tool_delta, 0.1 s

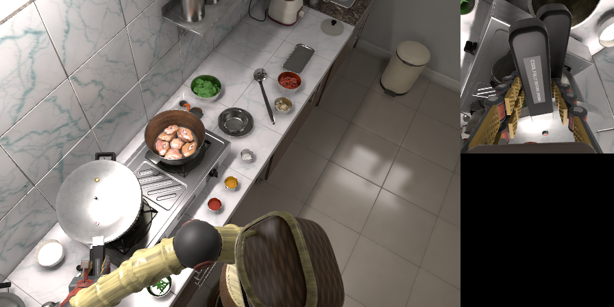R -379 1337 362, -7 76 64, -100 -4 -7, 41. Base. Camera 1618, 4 85 52, 100 -4 0

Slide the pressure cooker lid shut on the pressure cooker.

R501495512506501501491 B500500500
